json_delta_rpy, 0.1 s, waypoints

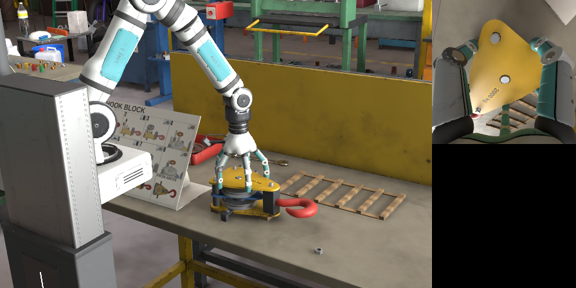R 434 -210 103, 0 0 -100, 95 -32 0, 136, tips 0 -77 148, 75 -26 147, 45 60 147, -42 65 147, -74 -28 147. Base. Camera -907 -1144 833, 74 57 -35, 59 -80 -4

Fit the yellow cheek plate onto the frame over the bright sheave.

{"arm": {"position": {"x": -0.4, "y": -2.8, "z": 2.0}, "rotation": {"roll": 0.0, "pitch": 0.0, "yaw": 1.2}, "grip": 0.76, "thumb": {"thumb_x": 4.0, "thumb_y": 25.9, "thumb_z": 1.0}, "index": {"index_x": -44.9, "index_y": 17.2, "index_z": -2.0}, "middle": {"middle_x": -9.4, "middle_y": -45.7, "middle_z": -5.0}, "ring": {"ring_x": 1.3, "ring_y": -47.3, "ring_z": -3.0}, "little": {"little_x": 35.3, "little_y": 37.5, "little_z": -4.0}}, "base": {"forward": 0.3, "left": 0.7, "turn_left": 0.0}}
